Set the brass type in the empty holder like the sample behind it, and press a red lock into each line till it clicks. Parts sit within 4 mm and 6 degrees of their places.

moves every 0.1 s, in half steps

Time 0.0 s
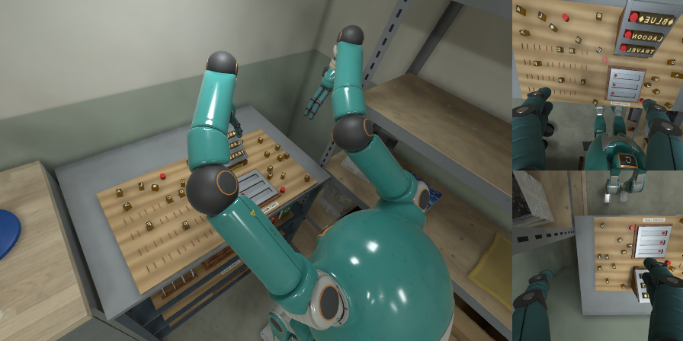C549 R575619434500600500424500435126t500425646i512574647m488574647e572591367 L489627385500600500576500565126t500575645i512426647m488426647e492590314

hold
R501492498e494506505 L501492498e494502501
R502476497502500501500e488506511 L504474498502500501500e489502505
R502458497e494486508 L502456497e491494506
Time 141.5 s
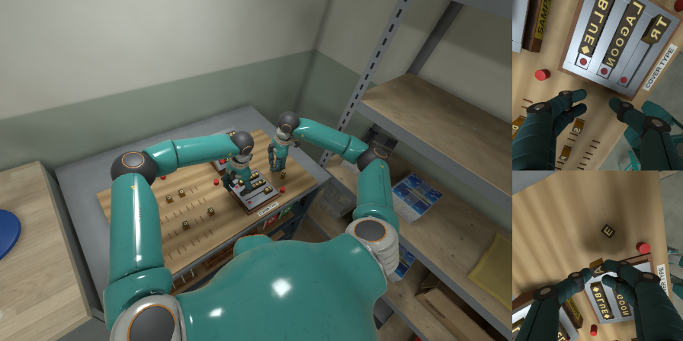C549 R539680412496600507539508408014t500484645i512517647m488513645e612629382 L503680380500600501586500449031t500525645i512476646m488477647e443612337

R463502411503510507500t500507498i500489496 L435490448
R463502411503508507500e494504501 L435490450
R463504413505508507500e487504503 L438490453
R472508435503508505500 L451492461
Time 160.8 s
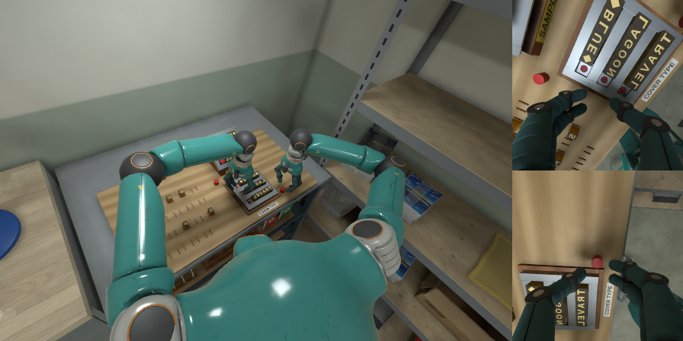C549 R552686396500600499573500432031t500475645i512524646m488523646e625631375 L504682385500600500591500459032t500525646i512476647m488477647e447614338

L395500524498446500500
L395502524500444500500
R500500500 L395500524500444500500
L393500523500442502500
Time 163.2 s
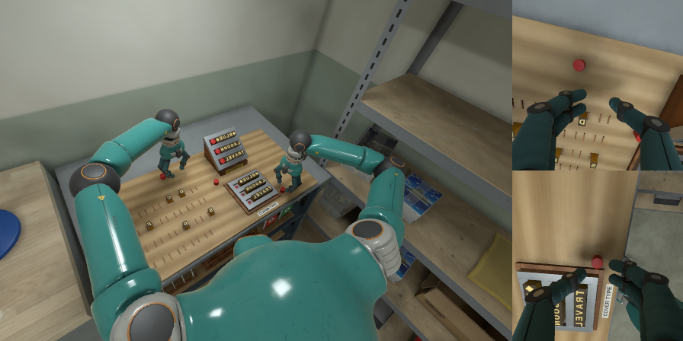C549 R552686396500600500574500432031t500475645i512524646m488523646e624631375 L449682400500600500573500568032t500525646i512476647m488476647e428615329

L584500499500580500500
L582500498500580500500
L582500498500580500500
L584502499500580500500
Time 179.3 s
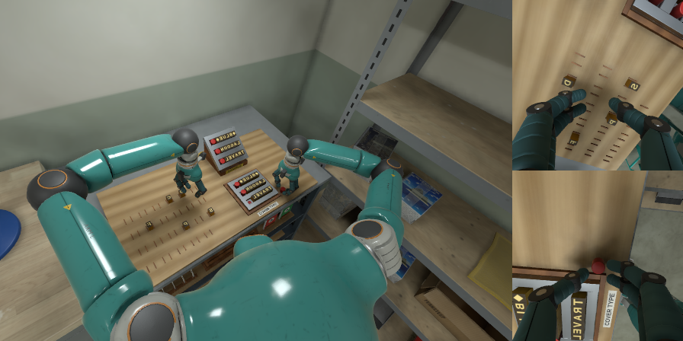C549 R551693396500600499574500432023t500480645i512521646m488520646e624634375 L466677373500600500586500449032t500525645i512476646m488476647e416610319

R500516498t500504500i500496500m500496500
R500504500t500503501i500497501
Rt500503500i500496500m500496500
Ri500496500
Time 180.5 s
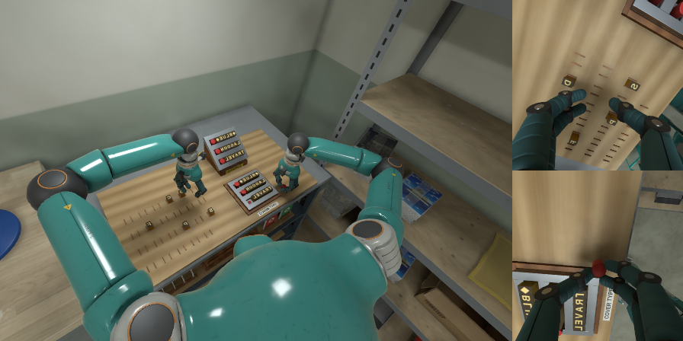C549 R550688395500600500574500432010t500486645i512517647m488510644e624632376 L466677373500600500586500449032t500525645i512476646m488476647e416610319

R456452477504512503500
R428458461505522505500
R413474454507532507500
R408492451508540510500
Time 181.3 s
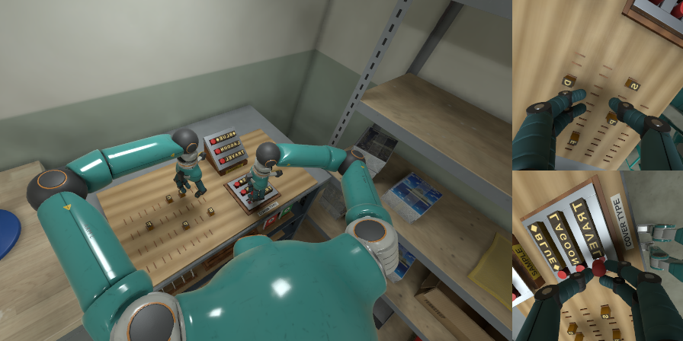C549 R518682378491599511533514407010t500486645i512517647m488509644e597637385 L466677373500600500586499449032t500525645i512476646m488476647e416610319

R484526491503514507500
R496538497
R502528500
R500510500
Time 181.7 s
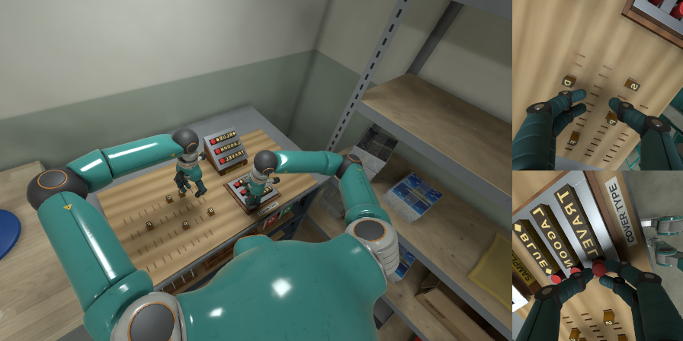C549 R517687377490599513529515406010t500486645i512517647m488509644e596641384 L466677373500600500586500449032t500525645i512476646m488476647e416610319

hold
hold
R504500503
R507502507
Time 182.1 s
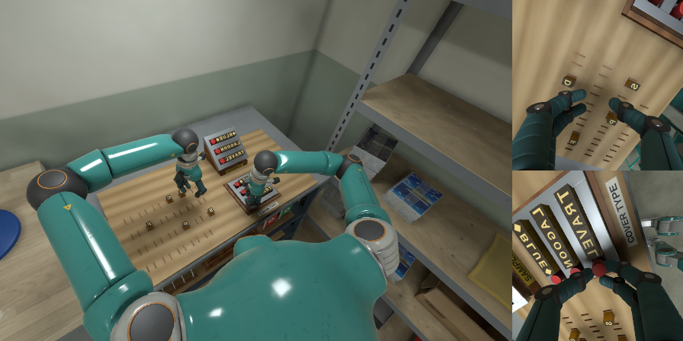C549 R518687377490599513529515406010t500486645i512517647m488509644e597641384 L466677373500600500586500449032t500525645i512476646m488476647e416610319

R505506505
R502508500
R501508496
R503508496498500498500i500490497
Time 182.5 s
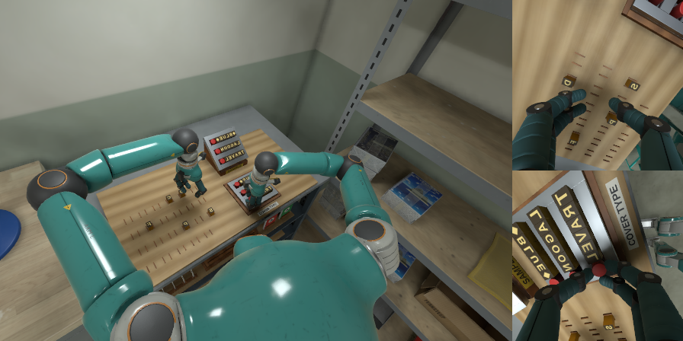C549 R518689377490599512529515406010t500486645i512517647m488509644e598642384 L466677373500600500586500449032t500525645i512476646m488476647e416610319

R500508500493500493500
R497506504488500489500
R495504505486500489500
R495504505487500491500t500504499i500492498
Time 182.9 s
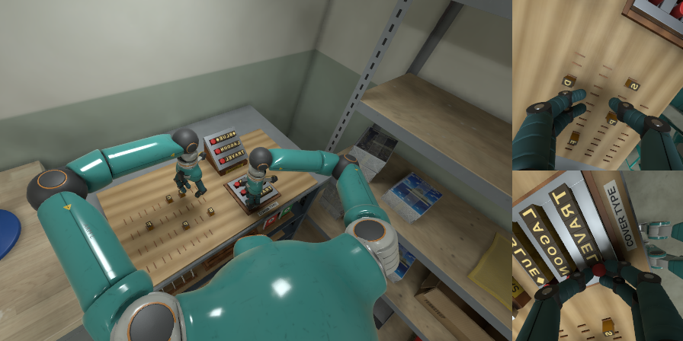C549 R518690378497600504530504405010t500486645i512517647m488509644e594642385 L466677373500600500586500449032t500525645i512476646m488476647e416610319

R497502504491500494500t500501499i500497499
R500502502495500495500t500499500i500501500m500501500
Rt500498500i500502500m500502500
R500498500t500497500i500503500m500504500
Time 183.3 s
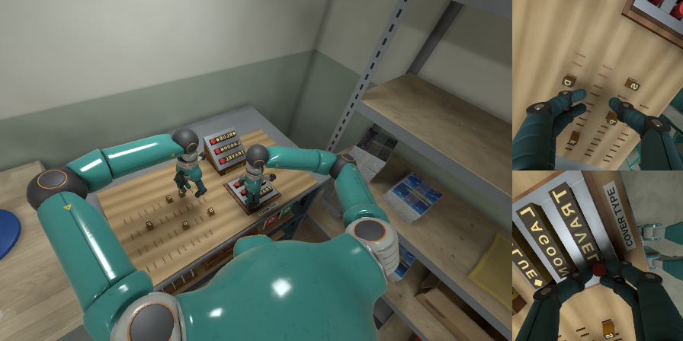C549 R518691378500600500530500405013t500484645i512519647m488510644e592642385 L466677373500600500586500449032t500525645i512476646m488476647e416610319

R500488500t500496500i500504500m500505500
R500476500t500496500m500506501
R500466500t500493501i500504500m500510502e501468506
R498464498498504500500t500500501i500497500m500503502e500454508
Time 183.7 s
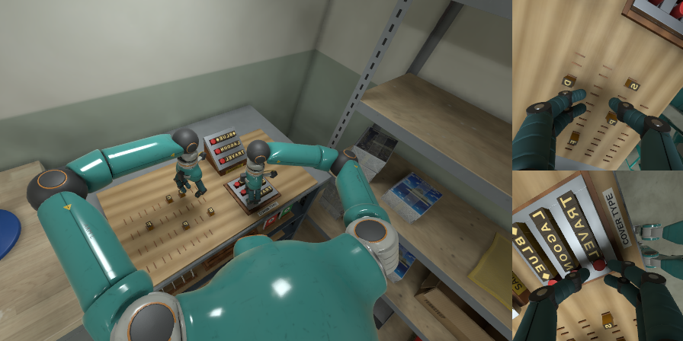C549 R518685378500600500530500405025t500479645i512523647m488518646e592638386 L466677373500600500586500449032t500525645i512476646m488476647e416610319

R499476496498518502500t500501500m500501501e501470504
R499492494498534502500
R498500491495550503500
R498500491493562503500
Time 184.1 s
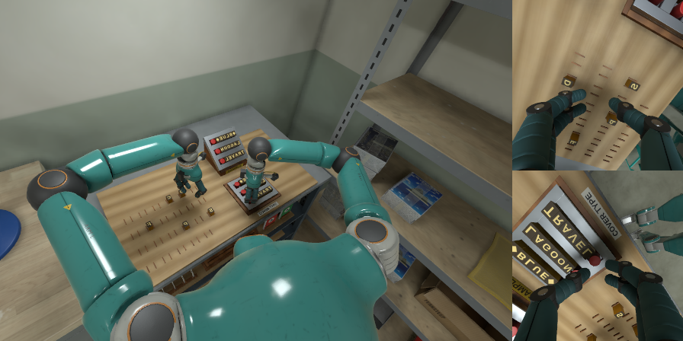C549 R517683376499600498500498400020t500481645i512519647m488518646e592635386 L466677373500600500586499449032t500525645i512476646m488476647e416610319

R498498491492566500500
R498498491492566500500
R498500491494554501500
R499500494496538501500
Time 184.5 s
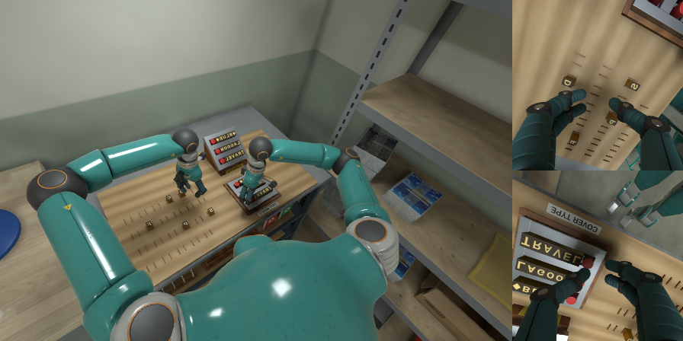C549 R517683374496600493457493410020t500481645i512519647m488518646e593637386 L466677373500600500586500449032t500525645i512476646m488476647e416610319

R499500496498520500500
hold
hold
hold
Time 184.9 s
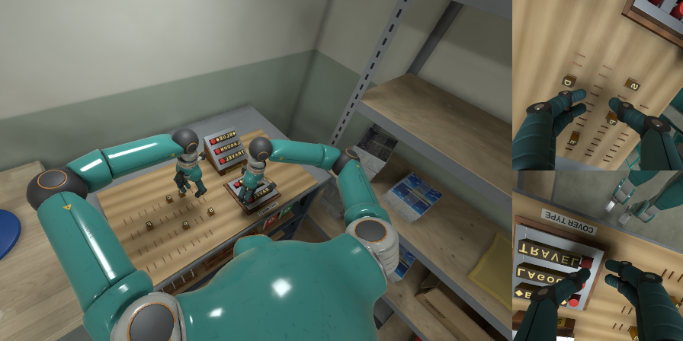C549 R517683374496600493452492413020t500481645i512519647m488518646e593637386 L466677373500600500586500449032t500525645i512476646m488476647e416610319

R500514500
R502528498
R502530498
R500522500
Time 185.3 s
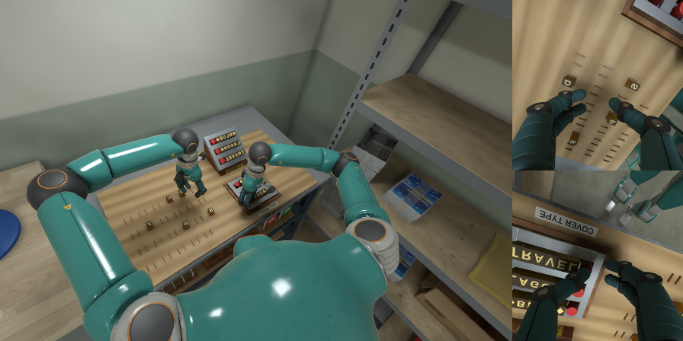C549 R517688374496600493452492412020t500481645i512519647m488518646e593640385 L466677373500600500586500449032t500525645i512476646m488476647e416610319

R500518500
R500520498t500499501
R500520498t500498502
Rt500497502
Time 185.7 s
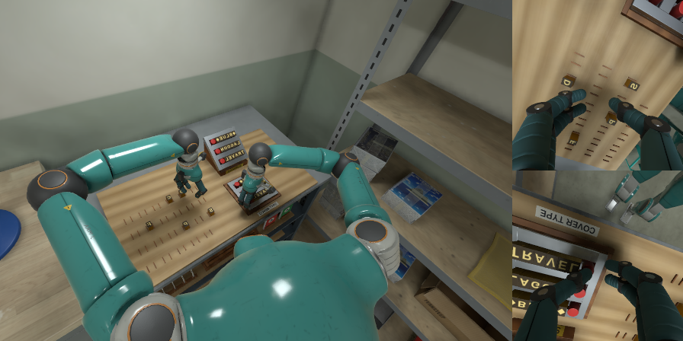C549 R517688374496600495452493412017t500484643i512519647m488518646e593640385 L466677373500600500586500449032t500525645i512476646m488476647e416610319

Rt500496503
Rt500495503
R499520496t500494504
R499526496
R499532496t500493504
R499532496t500492504
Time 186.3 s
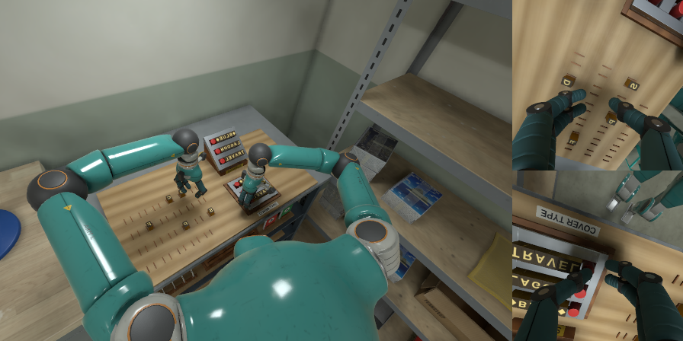C549 R517688375497600495452494412017t500484644i512519647m488518646e593640385 L466677373500600500586500449032t500525645i512476646m488476647e416610319

R499530496t500491505
R499518496
R497504495t500490505
R499490496t500490505
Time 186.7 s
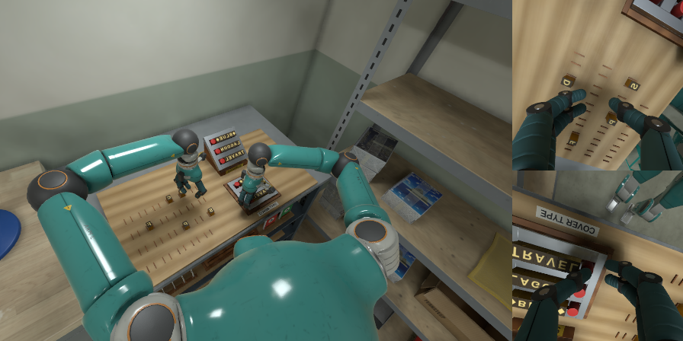C549 R517688374497600494452494412019t500482646i512519647m488518646e593640385 L466677373501600500586499449032t500525645i512476646m488476647e416610319

R498478502
R491476514t500497501
R480486527t500504497 L500500500
R473498533t500506497
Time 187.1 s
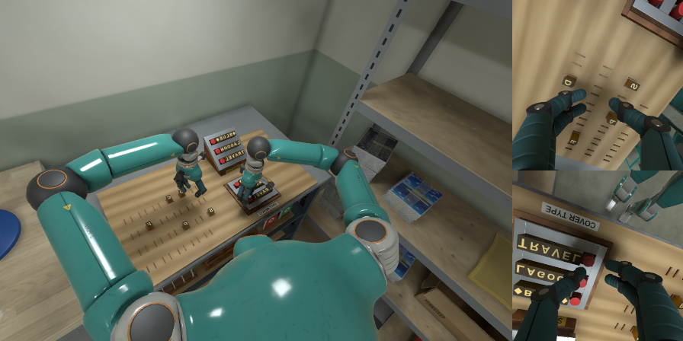C549 R515684377497600493452492412026t500476648i512519647m488518646e591638386 L466676373500600500586500449032t500525645i512476646m488476647e416610319

R470504535t500505497
R479510524
R489518512
R499522506
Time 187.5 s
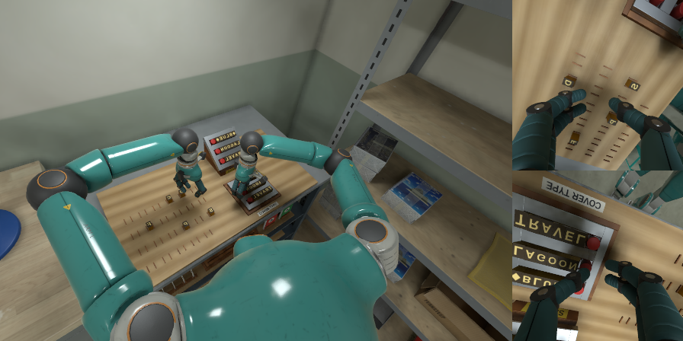C549 R510686382496600493452492412021t500480646i512519647m488518646e587638386 L466677373500600500586500449032t500525645i512476646m488476647e416610319

R502522500
R500520500
R500522498
hold
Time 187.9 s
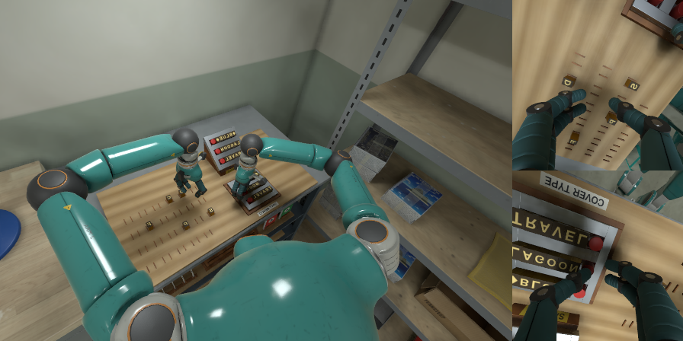C549 R510688383496600494452493412019t500483644i512519647m488518646e587639386 L466677373500600500586500449032t500525645i512476646m488476647e416610319

R499520496t500498502
Rt500498502
Rt500497503
hold
R499526496
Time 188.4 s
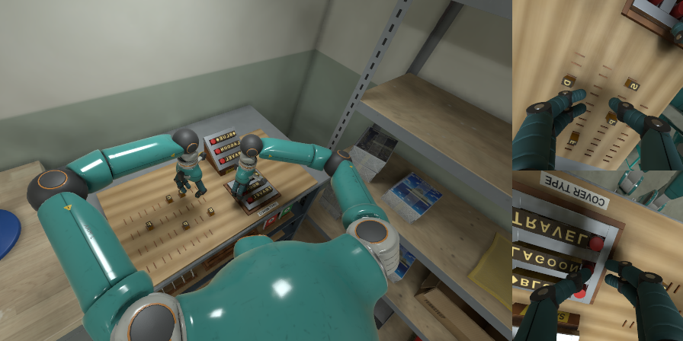C549 R510688383497600495452494412018t500483644i512519647m488518646e587639386 L466677373500600500586500449032t500525645i512476646m488476647e416610319

R499532496t500496503
hold
Rt500494504
R497520493
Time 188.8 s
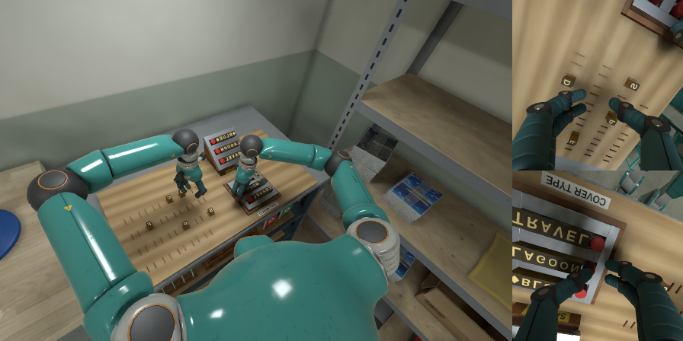C549 R510688383497600496452495412018t500483644i512519647m488518646e587639386 L466677373500600500586499449032t500525645i512476646m488476647e416610319

R497506493t500493504
R497490495t500493504
R498478500
R489476512t500498500
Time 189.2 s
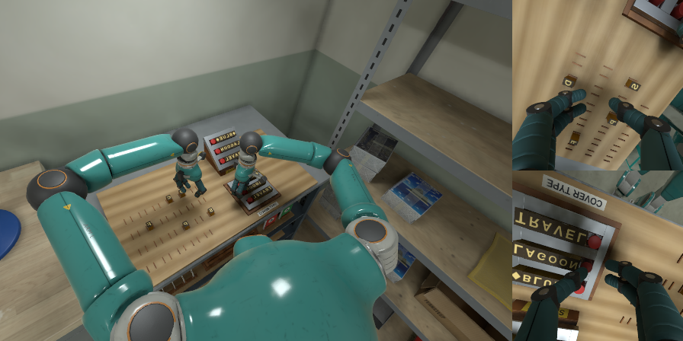C549 R509685383497600494452493412024t500477648i512519647m488518646e586638386 L466677373500600500586500449032t500525645i512476646m488476647e416610319

R481486525t500503498
R473496533t500504497
R472504535
R480514527
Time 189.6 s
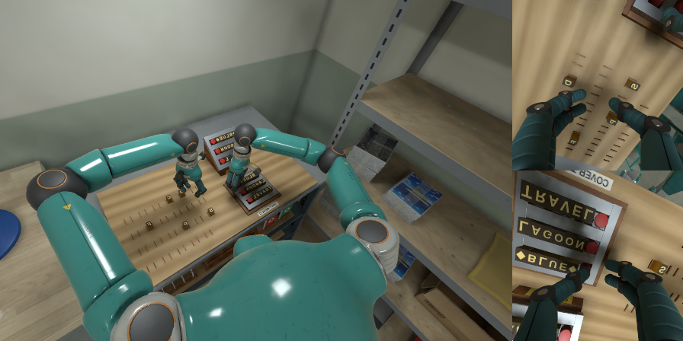C549 R504684390497600493452492412021t500480645i512519647m488518646e581636387 L466677373500600500586500449032t500525645i512476646m488476647e416610319

R489520512
R497522504
R500522500
R500520500
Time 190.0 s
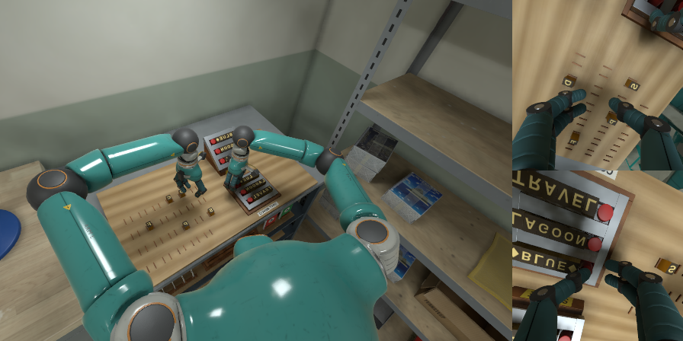C549 R503688391496600494452493412020t500482645i512519647m488518646e580638386 L466677373500600500586500449032t500525645i512476646m488476647e416610319

R500522500
hold
Rt500497502
Rt500496503
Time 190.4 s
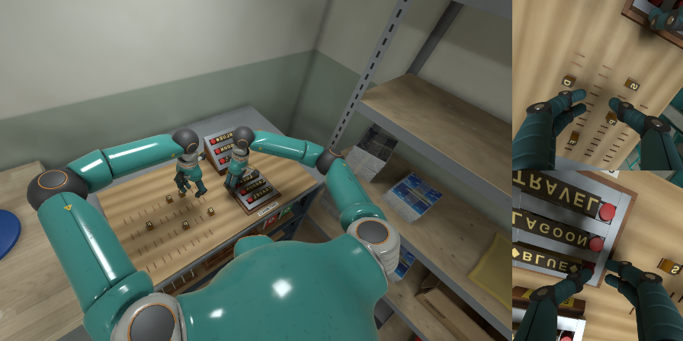C549 R503688392497600494452493412017t500484643i512519647m488518646e580638386 L466677373500600500586500449032t500525645i512476646m488476647e416610319

hold
R499520496t500495504
R499526496
R499532496t500494504
Rt500493504
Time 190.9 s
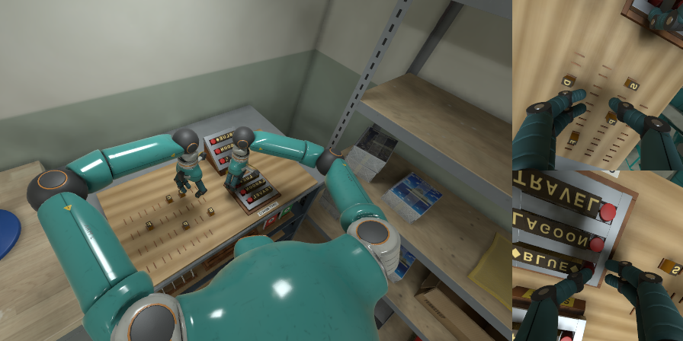C549 R503688392497600495452494412017t500484644i512519647m488518646e580638386 L466677373500600500586500449032t500525645i512476646m488476647e416610319

R497530495t500492504
R497518495
R497506495t500491505
R497490495t500491504
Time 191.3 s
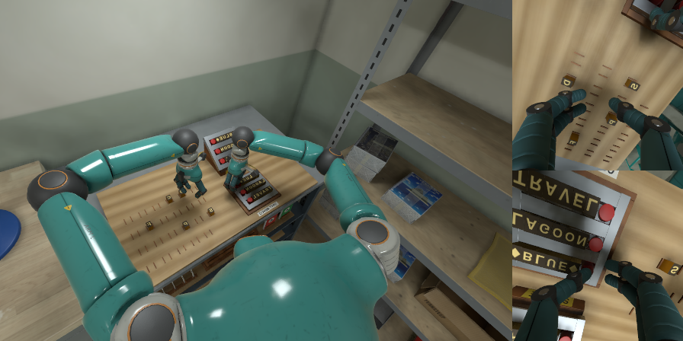C549 R503688391497600494452494412019t500482646i512519647m488518646e579638386 L466677373500600500586499449032t500525645i512476646m488476647e416610319

R502476502t500488503i500503499m500504500
R523466519t500483500i500512500m500513501
R545464532t500484498i500519500m500520501
R560470545t500490497m500517500
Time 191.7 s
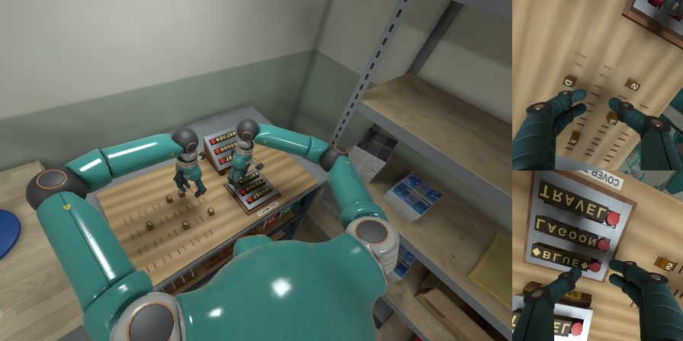C549 R508681395496600494452493412046t500465648i512527647m488527647e584634387 L466676373500600500586500449032t500525645i512476646m488476647e416610319

R569478553500500498500
R574482556502500498500
R574484556505500497500
R572484556505500497500
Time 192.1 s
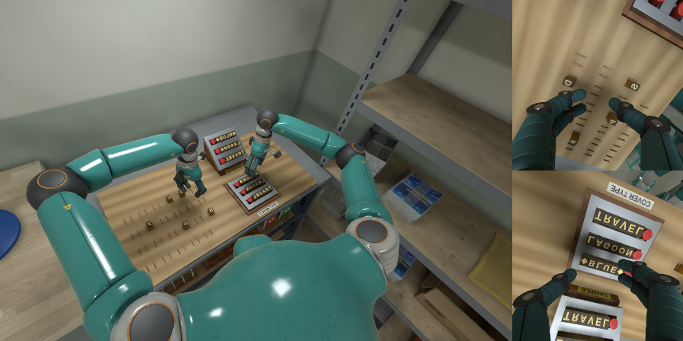C549 R523677407497600495452495412060t500461646i512537647m488538647e596630386 L466677373500600500586500449032t500525645i512476646m488476647e416610319

R572484556505500497500
R572484556505500497500
R571484553505500497500
R555488542
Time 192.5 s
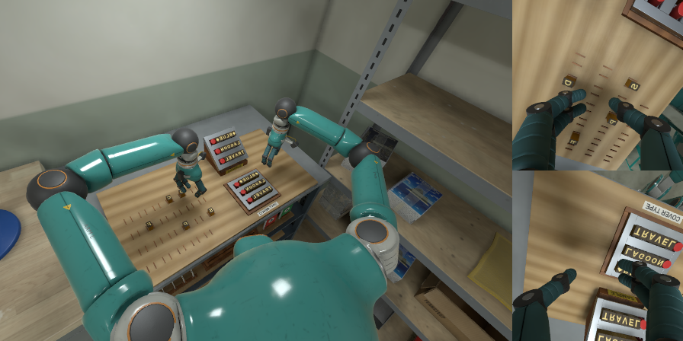C549 R539673420499600499452499412060t500461645i512537647m488538647e605626384 L466677373500600500586500449032t500525645i512476646m488476647e416610319

R537492528502500498500
R518498514
hold
hold
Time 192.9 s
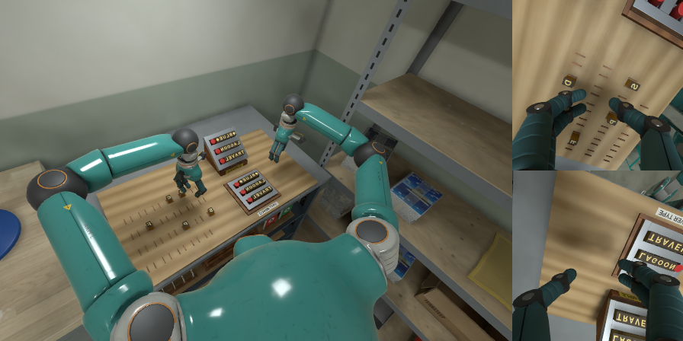C549 R544672424500600500452500412060t500461645i512537647m488538647e607625384 L466677373500600500586500449032t500525645i512476646m488476647e416610319

hold
hold
hold
hold
